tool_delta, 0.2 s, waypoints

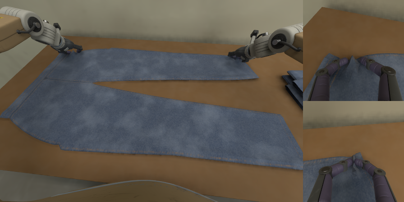R 449 397 569, 20 68 71, 96 0 -28, 0, tips 0 -9 143, 0 8 143. L -432 397 617, -16 74 65, 97 0 25, 27, tips 0 23 144, 0 -21 145. Base. Head 6 54. Camera 1210, 0 82 58, 100 0 0

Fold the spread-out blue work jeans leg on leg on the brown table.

R500500501500500500499t500526484i500464474 L497502502500499500531t500518503i500482502 B500500500
